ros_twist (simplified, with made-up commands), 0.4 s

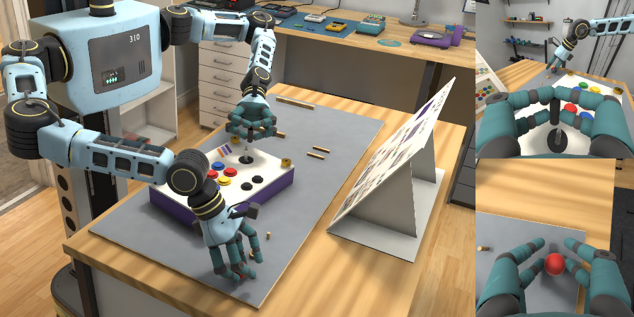R 695 -203 39, 49 18 -85, 35 -94 0, 27, tips 18 -22 131, 19 21 131, -19 22 131, -19 -22 131. L 501 55 149, 55 -81 -22, -82 -57 3, 0, tips 18 6 108, 19 -7 108, -19 -13 108, -19 13 108. Base. Camera 1082 -743 679, -52 68 -52, 78 63 3

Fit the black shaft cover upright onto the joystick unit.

right_twist: {linear: {x: 0.000, y: 0.001, z: 0.000}, angular: {x: 0.00, y: 0.00, z: 0.00}}
right_gripper: {position: 0.028}
right_thumb: {thumb_x: 0.000, thumb_y: 0.000, thumb_z: 0.000}
right_index: {index_x: 0.000, index_y: 0.000, index_z: 0.000}
right_middle: {middle_x: 0.000, middle_y: 0.000, middle_z: 0.000}
right_ring: {ring_x: 0.000, ring_y: 0.000, ring_z: 0.000}
left_twist: {linear: {x: -0.027, y: 0.003, z: -0.002}, angular: {x: -0.39, y: -0.15, z: -0.66}}
left_gripper: {position: 0.000}
left_thumb: {thumb_x: 0.000, thumb_y: 0.000, thumb_z: 0.000}
left_index: {index_x: 0.000, index_y: 0.000, index_z: 0.000}
left_middle: {middle_x: 0.000, middle_y: 0.000, middle_z: 0.000}
left_ring: {ring_x: 0.000, ring_y: 0.000, ring_z: 0.000}
cmd_vel: {linear: {x: 0.000, y: 0.000}, angular: {z: 0.000}}
